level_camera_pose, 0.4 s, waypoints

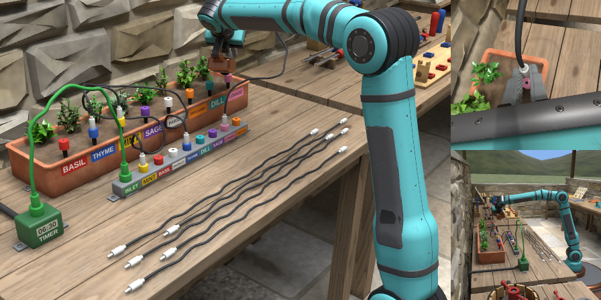R 22 529 1675, 19 70 69, 96 0 -26, 12. Camera 1527, 0 46 89, 100 -1 0
R506632669519570569596500474012

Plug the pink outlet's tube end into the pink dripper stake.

R505638669519570569597500474000
